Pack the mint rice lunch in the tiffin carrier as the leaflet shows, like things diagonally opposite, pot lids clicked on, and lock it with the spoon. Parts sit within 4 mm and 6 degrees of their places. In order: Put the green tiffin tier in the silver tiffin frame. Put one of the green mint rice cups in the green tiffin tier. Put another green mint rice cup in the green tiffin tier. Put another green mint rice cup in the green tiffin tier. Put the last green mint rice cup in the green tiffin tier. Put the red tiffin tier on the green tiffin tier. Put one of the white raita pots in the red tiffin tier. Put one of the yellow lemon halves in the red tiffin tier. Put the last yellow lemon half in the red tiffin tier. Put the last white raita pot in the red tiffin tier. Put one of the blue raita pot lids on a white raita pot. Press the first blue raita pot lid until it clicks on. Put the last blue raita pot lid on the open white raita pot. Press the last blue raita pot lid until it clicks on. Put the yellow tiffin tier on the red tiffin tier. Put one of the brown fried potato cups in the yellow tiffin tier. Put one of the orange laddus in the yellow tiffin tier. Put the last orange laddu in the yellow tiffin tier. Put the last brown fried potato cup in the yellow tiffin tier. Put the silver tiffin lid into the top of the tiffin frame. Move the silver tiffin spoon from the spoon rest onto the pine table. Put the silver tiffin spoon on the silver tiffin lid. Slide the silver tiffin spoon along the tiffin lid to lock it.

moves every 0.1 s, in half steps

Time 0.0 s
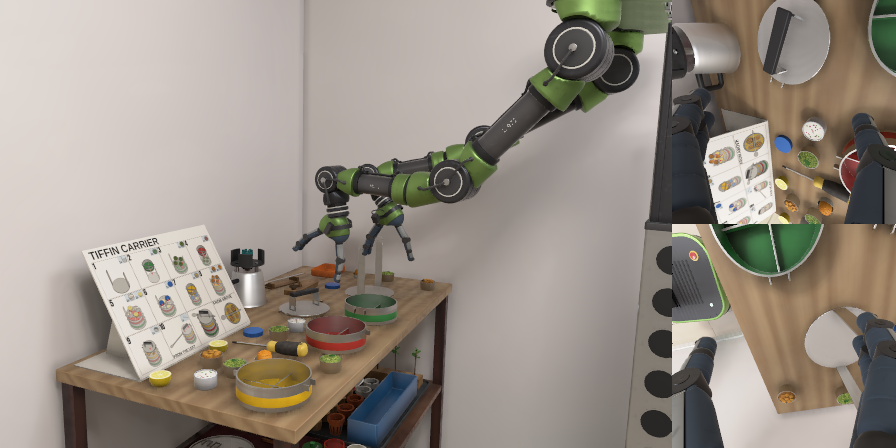C510 R540595681500600500416500554126t500425646i512574647m488574647e606512671 L488594647460588526574548452126t500575645i512426647m488426647e571533594

R506496498t500501500i500499500m500499500 L504498499t500499500i500501500m500501500
R510508499502496501500t500509500i500491500m500491500 L506500500498506501500t500491500i500509500m500509500
R517524501504488505500t500512500i500488500m500488500 L513502502498514499500t500488500i500512500m500512500
R528550502506476507500t500511500i500489500m500489500 L520506504495526497500t500489500i500511500m500511500
R537568504509466510500t500510499i500490499m500490499 L526510505493536496500t500489500i500511500m500511500
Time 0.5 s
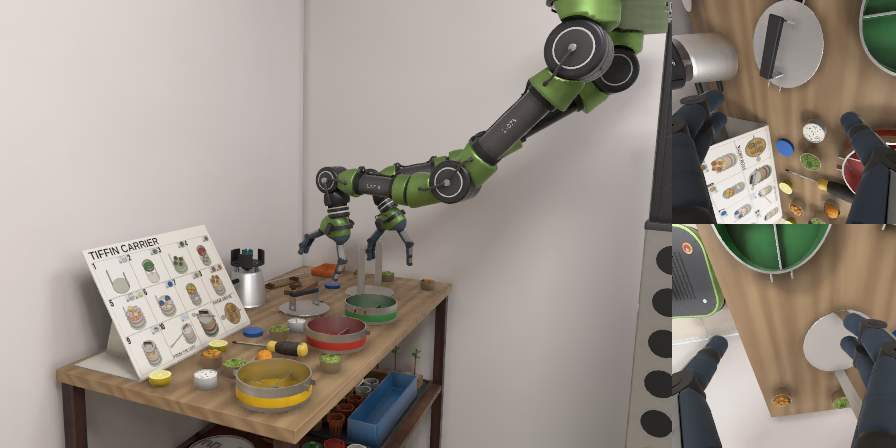C510 R542600681498600502412497548106t500438646i512561647m488561647e608515670 L490595647463589528569546445107t500563646i512439647m488439647e571533594

R546580507510460512500t500511500i500489500m500489500 L531514505489544497500t500489500i500511500m500511500
R553584509510456512500t500511500i500489500m500489500 L533514507489548497500t500489500i500511500m500511500
R558580512510454512500t500512500i500488500m500488500 L536514508489548497500t500489500i500511500m500511500
R562572513510454512500t500511500i500489500m500489500 L536514508489548497500t500489500i500511500m500511500
R569564515507454510500t500504500i500497500m500497500 L534514509487548498500t500489500i500511500m500511500
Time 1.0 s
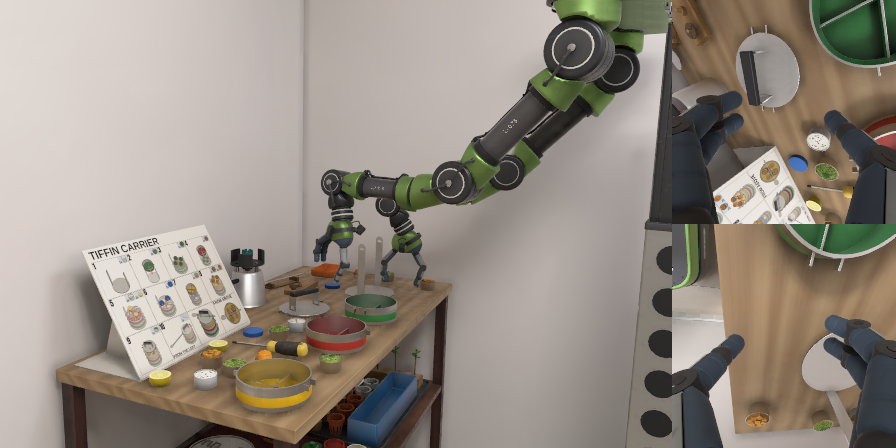C510 R552616683488599507402487518073t500454646i512544647m488544647e621531665 L496599649475592531548540422073t500546646i512455647m488455647e573533595

R574554515507454510500t500516498i500488499m500488499 L533514507487550500500t500489500i500511500m500511500
R580542516507454508500t500504500i500497500m500497500 L531514507487550500500t500489500i500512500m500512500
R586532516506452507500t500517497i500486498m500486498 L533514507489550499500t500488500i500512500m500512500
R592520514505452503500t500495500i500502500m500502500 L533512507489548499500t500494499i500504499m500504499
R596508515507452502500 L533512505489548499500t500483495i500513497m500513497
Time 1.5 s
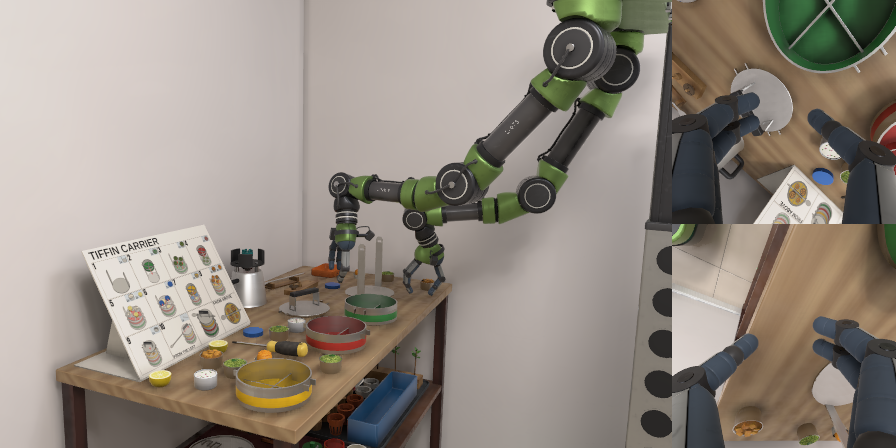C510 R568624686482598505403483484055t500464645i512536646m488536646e642547661 L503602650487594530518532407044t500531645i512470646m488469646e575534597

R602496511506452500500t500491501 L533512505487548500500t500494499i500504499m500504499
R605486510506452498500 L533514505488550502500t500485496i500512498m500512498
R609476507505452496500 L533514505488550502500t500506502i500497501m500497501
R612466504505452494500 L531514505488550502500
R613458499505454494500 L531512505488548502500
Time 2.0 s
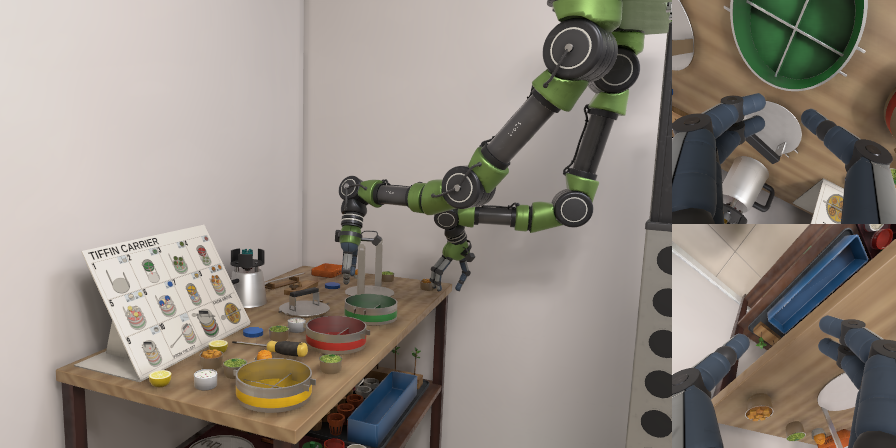C510 R590620688482598502414485452065t500458645i512540646m488540646e666555656 L509605651496597525484524404036t500527645i512474646m488474646e579536598

R614450497504454493500 L531512505488548502500i500497501m500497501
R615442494504454493500 L531512505490548503500
R614434491503452491500 L531512505489550503500
R615426488503452491500 L530512503489550503500
R614422484505454490500 L530510503489550503500
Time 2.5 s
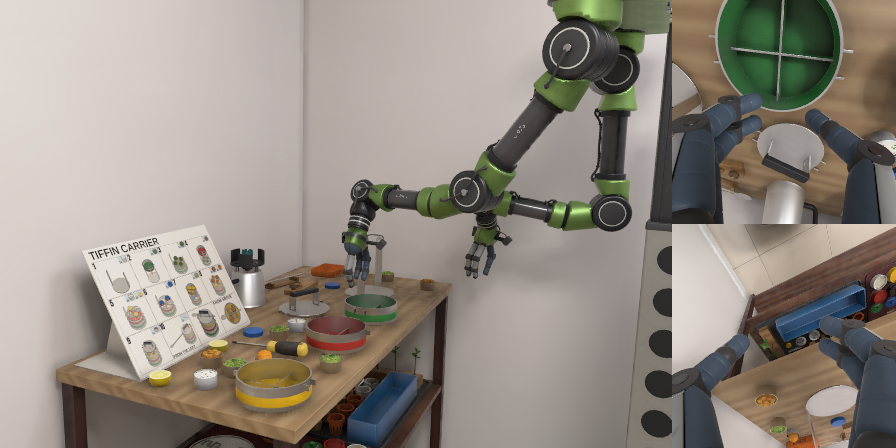C510 R613608686487599499434490426065t500458645i512540646m488540646e690557650 L515608652502598517451516414040t500529645i512472647m488472647e584539598

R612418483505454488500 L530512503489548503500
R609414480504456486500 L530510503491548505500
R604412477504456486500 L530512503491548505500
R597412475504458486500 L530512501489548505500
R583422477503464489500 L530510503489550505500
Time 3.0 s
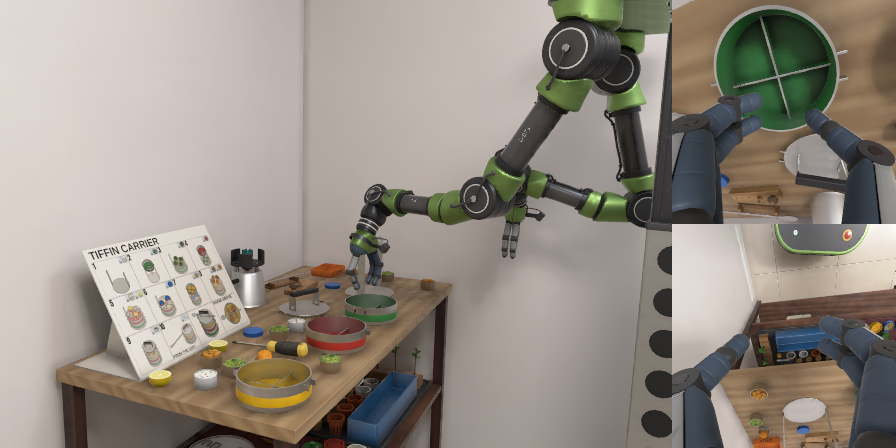C510 R634590682496600500460498409065t500458645i512540646m488540646e710553645 L521610653503600509425508435040t500529645i512472647m488472647e590543596

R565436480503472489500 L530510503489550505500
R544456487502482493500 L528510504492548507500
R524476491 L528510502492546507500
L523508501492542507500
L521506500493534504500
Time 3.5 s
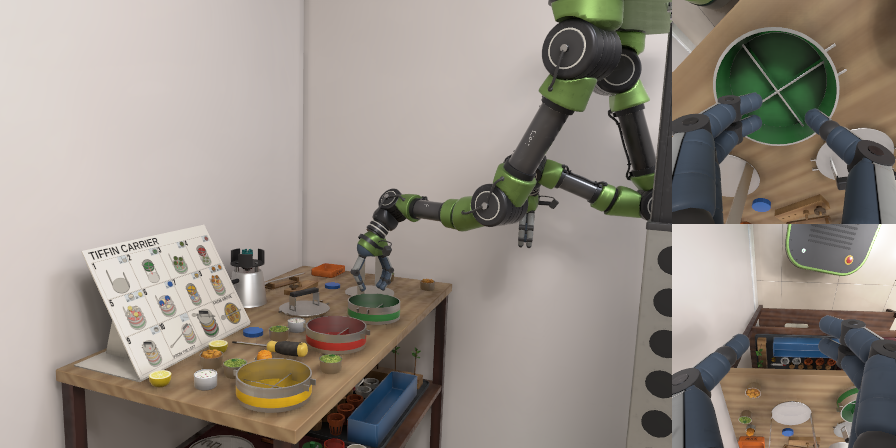C510 R642583680499600500469500405065t500458645i512540646m488540646e718551644 L527612654501600501407501462040t500529645i512472647m488472647e596546593

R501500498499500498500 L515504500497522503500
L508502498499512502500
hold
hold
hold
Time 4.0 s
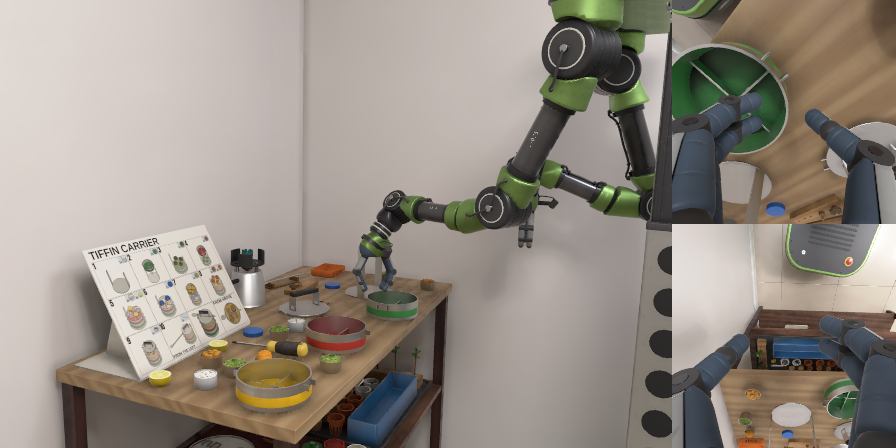C510 R642583679500600500469500405065t500458645i512540646m488540646e717551645 L528613654499600500405499470040t500529645i512472647m488472647e598548592

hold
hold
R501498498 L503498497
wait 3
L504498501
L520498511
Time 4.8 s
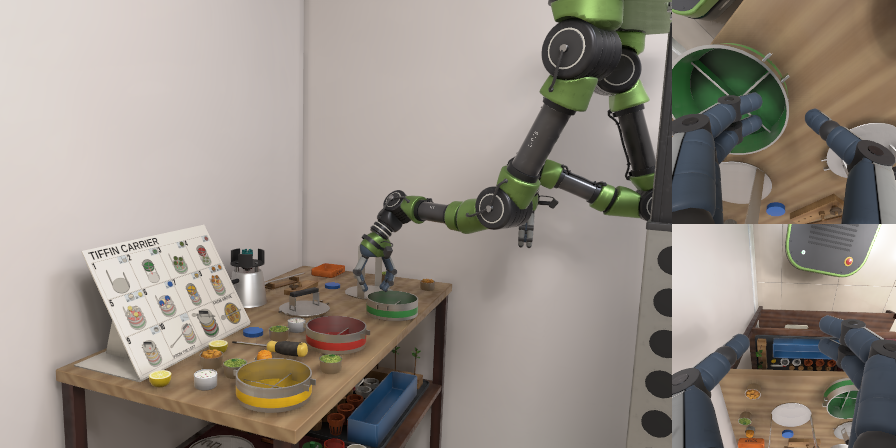C510 R642583679500600500469500405065t500458645i512540646m488540646e717551645 L528613654500600500405500469040t500529645i512472647m488472647e599548591

L539498524
L560500540499498498500
L574500551
L571500549
L558500541
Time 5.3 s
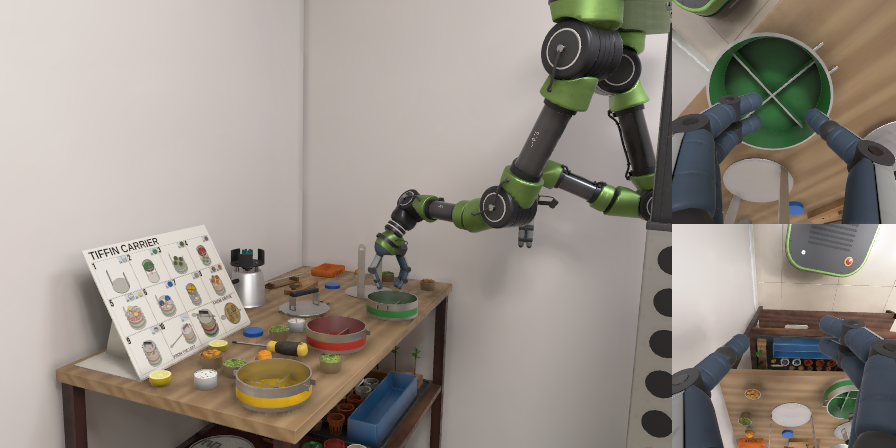C510 R642583679500600500469500405065t500458645i512540646m488540646e717551645 L540613662500600499405500469040t500529645i512472647m488472647e602548594

L537500524
hold
hold
L502498499
hold
hold
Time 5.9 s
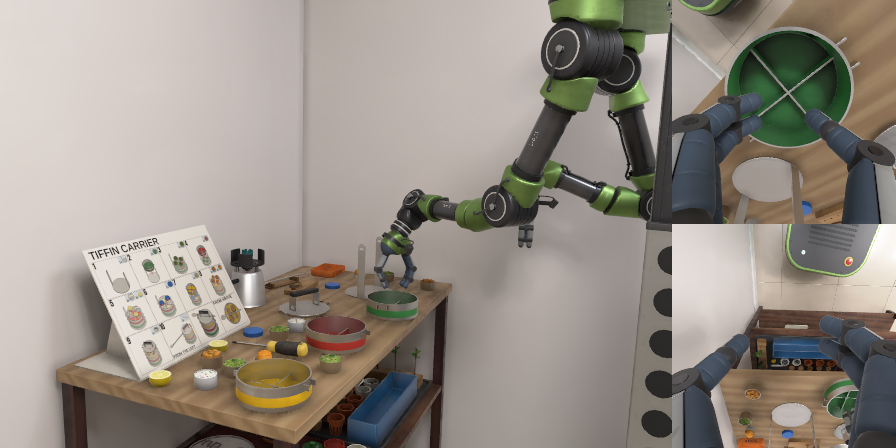C510 R642583679500600500469500405065t500458645i512540646m488540646e717551645 L544613664500600500405500469040t500529645i512472647m488472647e603547596

hold
L499516498
L499536498
L499554498
L499560498502498501500
L499560498
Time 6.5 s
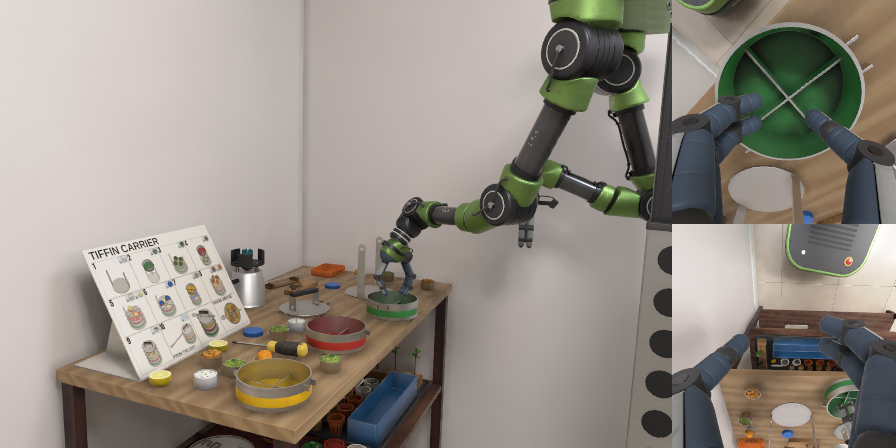C510 R642583679500600500469500405065t500458645i512540646m488540646e717551645 L543620665500600500405500468040t500529645i512472647m488472647e602547597

L501556498
L501548498
L502540499
L502526499
hold
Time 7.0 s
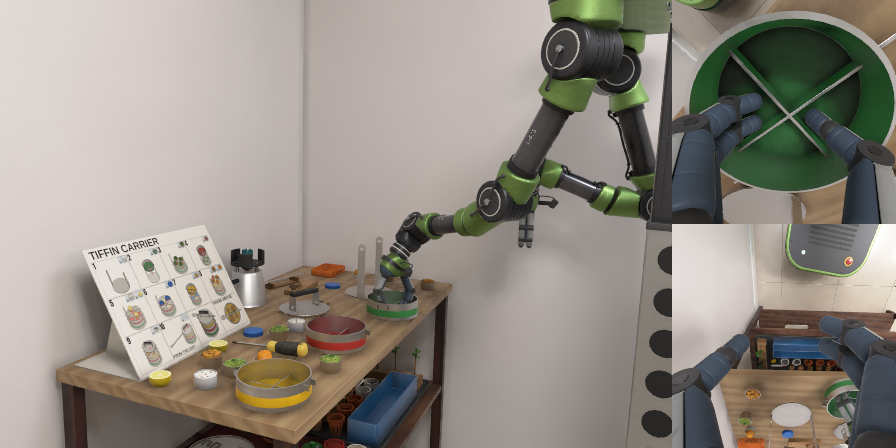C510 R642583679500600500469500405065t500458645i512540646m488540646e717551645 L543630665500600500405500468040t500529645i512472647m488472647e601545600

hold
Lt500496500i500504500m500504500
Lt500489500i500512500m500512500
Lt500489500i500512500m500512500
Lt500488500i500512500m500512500
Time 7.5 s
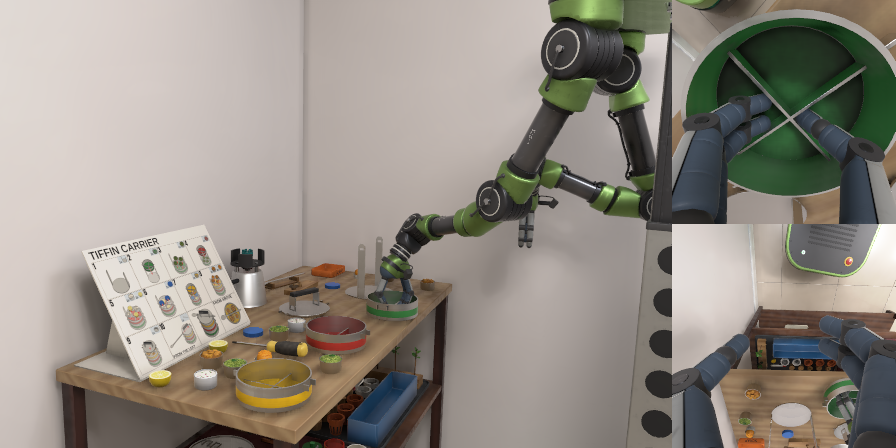C510 R642583679500600500469500405065t500458645i512540646m488540646e717551645 L543631665500600501405500468021t500519645i512482647m488481647e601545600

Lt500498499i500502499m500502499
Lt500495498i500504498m500504498
Lt500490495i500507496m500508496
Lt500488495i500508496
Lt500487495i500510497m500510497
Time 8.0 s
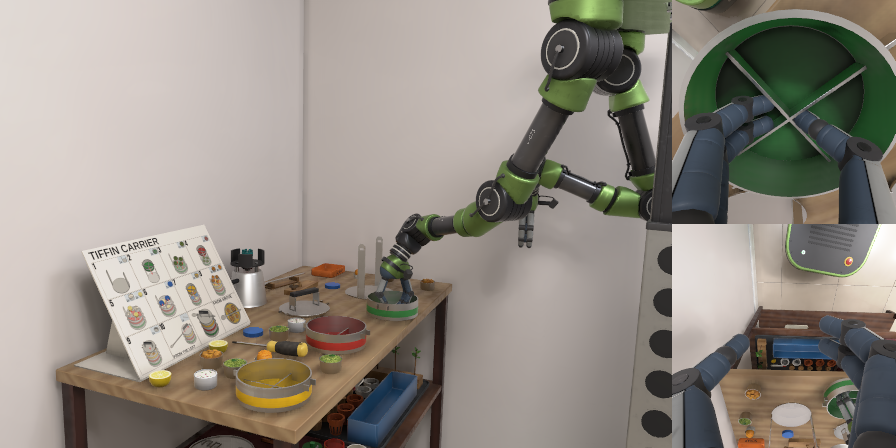C510 R642583679500600500469500405065t500458645i512540646m488540646e717551645 L544631665500600501405500468017t500517644i512483646m488483646e601545600

Lm500510497
hold
hold
L499478498i500510496m500511496
L501454502t500487495
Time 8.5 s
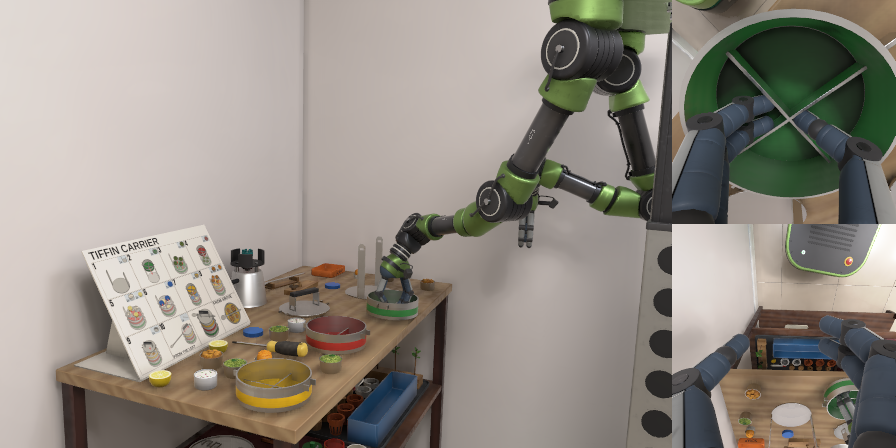C510 R642583679500600500469500405065t500458645i512540646m488540646e717551645 L543630665500600501405500468017t500517644i512484646m488483646e601545599

L500424513498502501500
L499404523
L496384537498504501500
L494374543
L495368545
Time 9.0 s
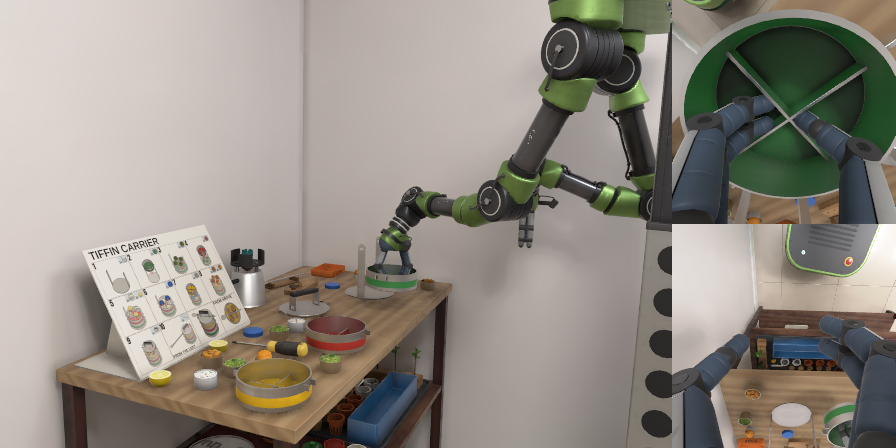C510 R642583679500600500469500405065t500458645i512540646m488540646e717551645 L543609671500600500405499469016t500517644i512484646m488483646e601545600

L497368545
L497366545
L496366543
L496364541
L495364539
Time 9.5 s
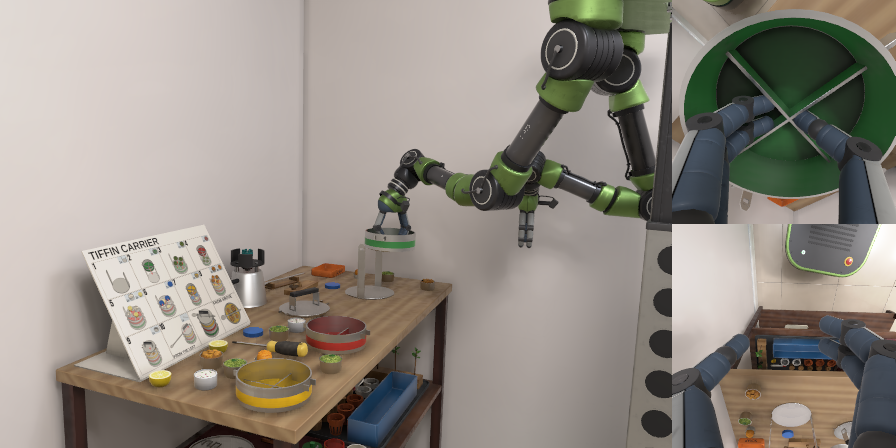C510 R642583679500600500469500405065t500458645i512540646m488540646e717551645 L542582680500600500405499470016t500517644i512484646m488483646e599539608

L497364539500498500500
L496366537500496500500
L498368536500494500500
L497376532500494500500
L498396528
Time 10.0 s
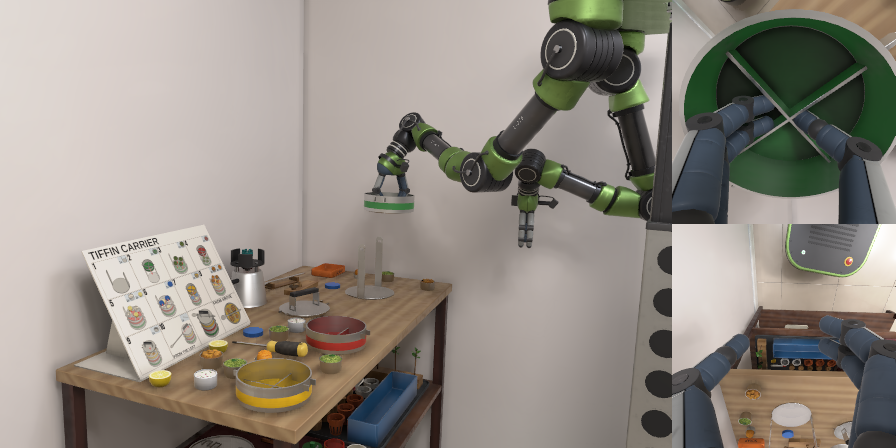C510 R642583680500600500469500405065t500458645i512540646m488540646e717551645 L541556688500600500406499467016t500517644i512484646m488483646e594529619

L499420519500496500500
L499450511
R501498496
hold
hold
hold
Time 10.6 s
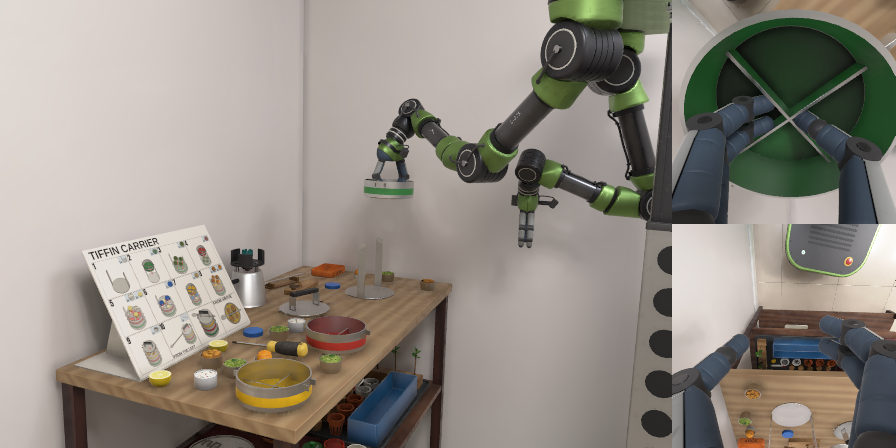C510 R642583679500600500469500405065t500458645i512540646m488540646e717551645 L541548690500600500406499465016t500517644i512484646m488483646e593524624

B501499500
B507494500
B519485500
B531475500
B540467500
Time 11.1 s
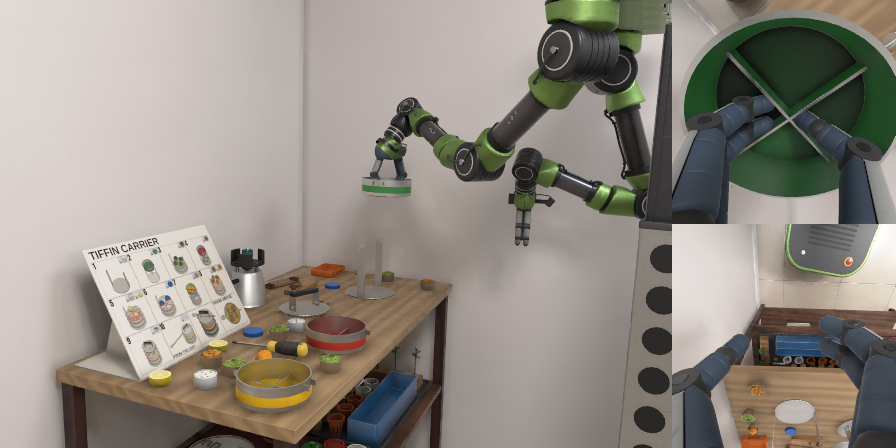C510 R640582685500600501469501405065t500458645i512540646m488540646e715551653 L539547696499600501406500465016t500517644i512484646m488483646e590524632

B543465500
B540468500
B530475500
B517485500
hold
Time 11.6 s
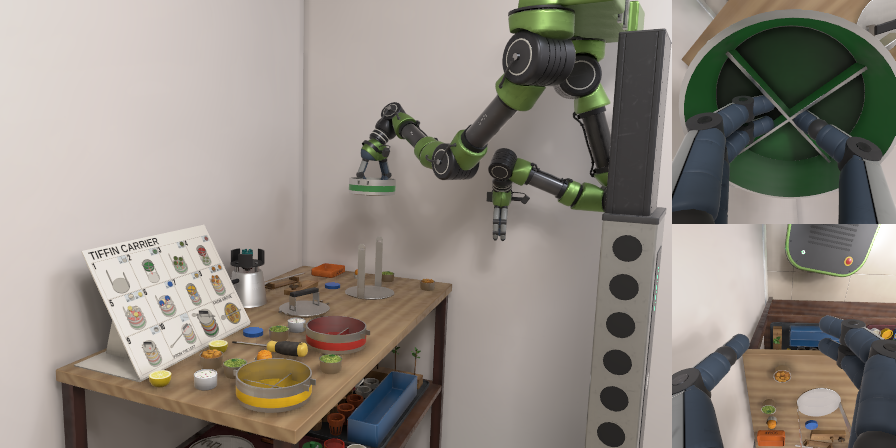C510 R632584711500600499469499405065t500458645i512540646m488540646e708551675 L531549722500600499406499465016t500517644i512484646m488483646e583524653

hold
L504494486
hold
hold
R497504509
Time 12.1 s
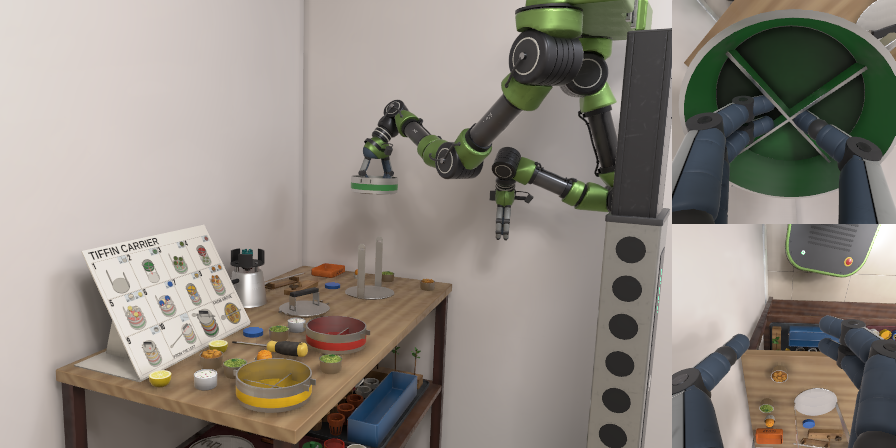C510 R633583708500600500469500405065t500458645i512540646m488540646e708551674 L532548718500600500406500465016t500517644i512484646m488483646e583524653

hold
hold
hold
hold
hold
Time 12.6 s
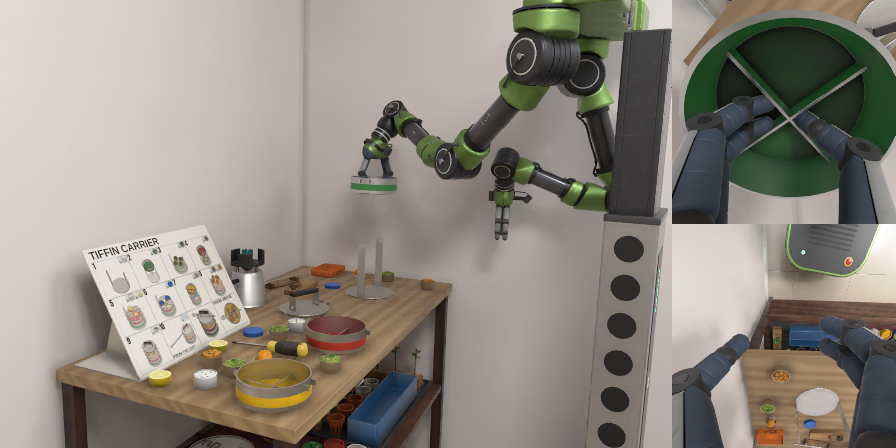C510 R633583708500600500469500405065t500458645i512540646m488540646e708551674 L532548719499600500406499465016t500517644i512484646m488483646e583524653

hold
hold
R501502498 L501502498
R503512497e500514500 L503510495e500514500
R503528495e498532501 L503528495e500530500
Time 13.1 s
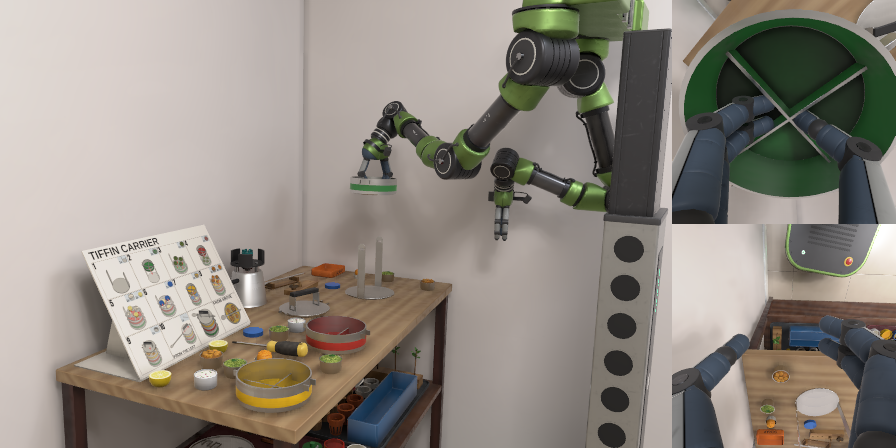C510 R632583709500600500469500405065t500458645i512540646m488540646e708551674 L531548720500600500406499465016t500517644i512484646m488483646e583524653

R501548496e498548501 L503546495e498546501
R499562498e500554500 L501562498e500554500
R499562498e500554500 L499560498e500556500
R499562498e500554500 L499560498e500556500
R501554498e500556500 L501554496e498554501
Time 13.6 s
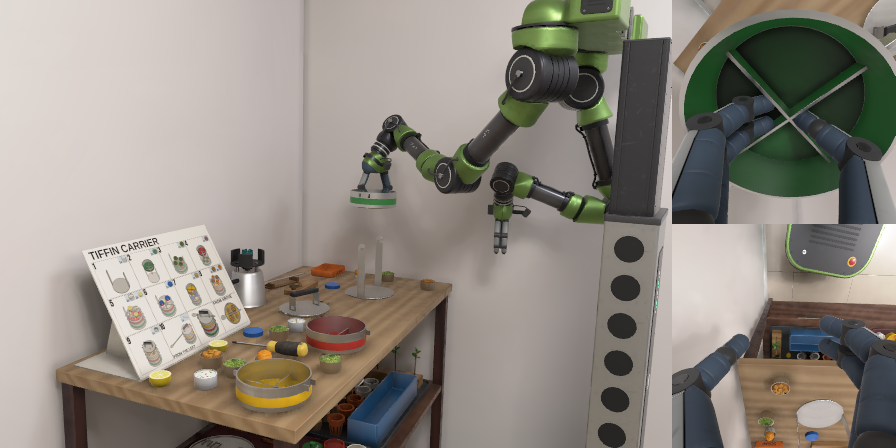C510 R632595709500600500469500405065t500458645i512540646m488540646e709561674 L531560720500600500406499465016t500517644i512484646m488483646e584535653

R501554498e498556501 L501554496e500554500
R501550498e498556501 L501550496e498552501
R501552498e498556501 L501550498e499552502
R501554498e498556501 L501550498e499552502
R501548498e496558501 L501546498e499552502
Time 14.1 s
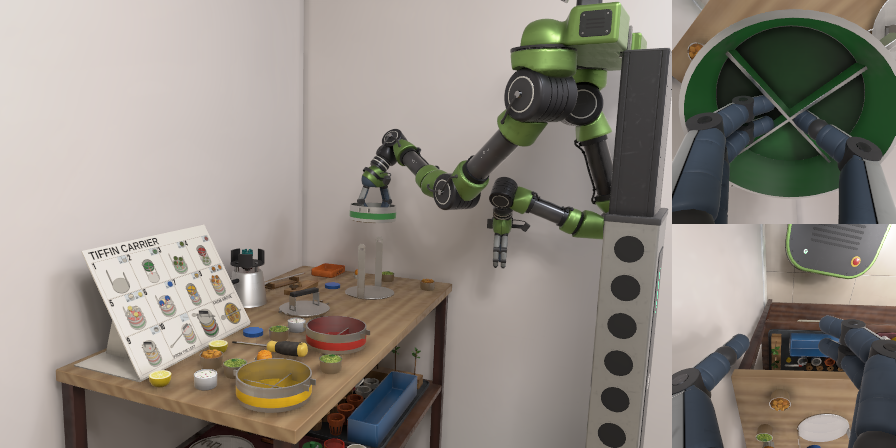C510 R633606709500600500469500405065t500458645i512540646m488540646e709572674 L532571720500600500406499465016t500517644i512484646m488483646e584546653

R501536498e494554502 L501534498t500488496m500512496e497546505
hold
hold
hold
hold
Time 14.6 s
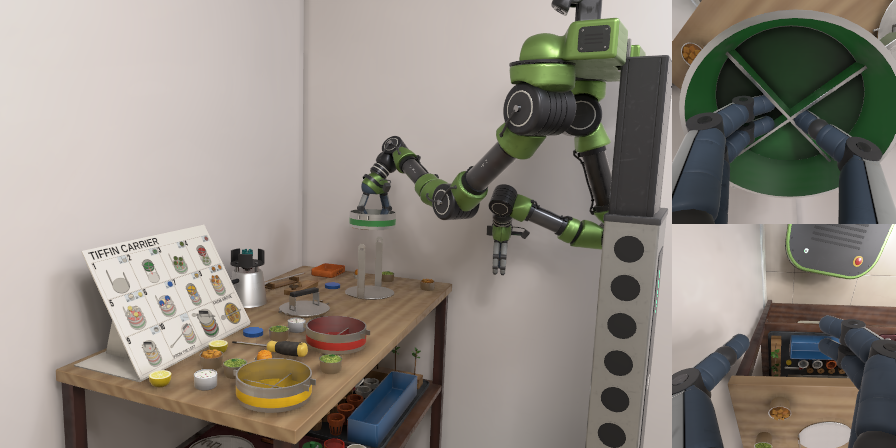C510 R633611709500600500469500405065t500458645i512540646m488540646e708579674 L532576720500600500406499465016t500517645i512484646m488484646e583552653

hold
L499516498
L499532498
L499544498
L499540498
L499528498502500499500
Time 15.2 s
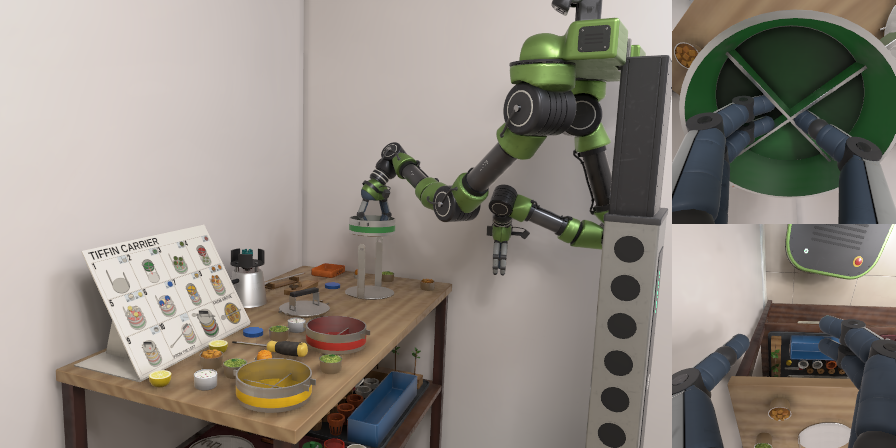C510 R633611709500600500469500405065t500458645i512540646m488540646e708579674 L531582720500600500406500465016t500517645i512484646m488484646e584553652

hold
hold
hold
hold
L499508496
L499518496
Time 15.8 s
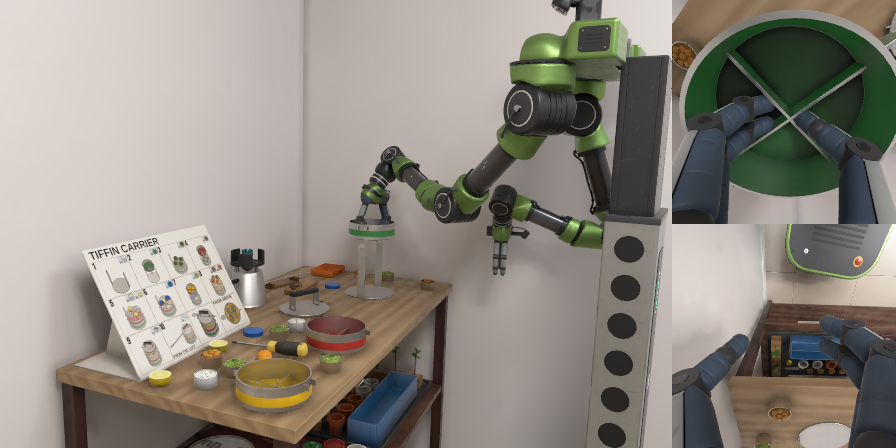C510 R633611709500600500469500405065t500458645i512540646m488540646e708579674 L531584720500600500406500465016t500517645i512484646m488484646e584554652

L499536496
L501548498502500501500
L501558498
L501560498
L501564496500500500500
